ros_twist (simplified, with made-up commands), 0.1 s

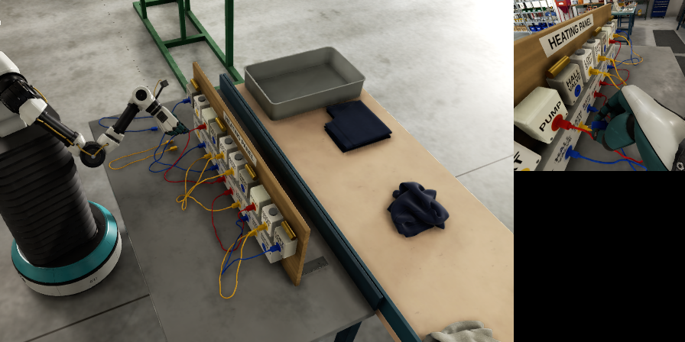R 500 -539 211, 62 -19 -76, -28 -96 1, 3, tips 10 33 124, 16 57 125, 6 45 62, -10 43 56, -22 42 51. Base. Camera -304 -1784 1506, 49 49 -72, 74 -67 4

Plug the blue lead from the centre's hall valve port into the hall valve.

twist: {linear: {x: 0.040, y: 0.157, z: -0.089}, angular: {x: 0.00, y: 0.00, z: -0.09}}
gripper: {position: 0.000}
thumb: {thumb_x: -0.014, thumb_y: 0.001, thumb_z: 0.004}
index: {index_x: 0.000, index_y: 0.000, index_z: 0.000}
middle: {middle_x: 0.000, middle_y: 0.000, middle_z: 0.000}
ring: {ring_x: 0.000, ring_y: 0.000, ring_z: 0.000}
little: {little_x: 0.000, little_y: 0.000, little_z: 0.000}
cmd_vel: {linear: {x: 0.000, y: 0.000}, angular: {z: 0.00}}
